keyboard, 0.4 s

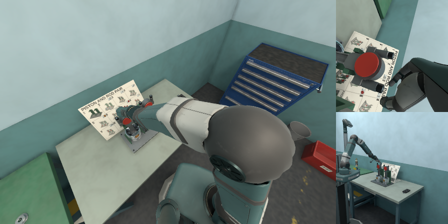R -227 516 385, -6 61 79, -100 0 -8, 16, tips 15 25 124, 15 69 126, 7 43 74. Base. Head 26 55. Camera 842, 0 82 57, 100 0 0

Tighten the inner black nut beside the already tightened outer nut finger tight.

> f15 k1
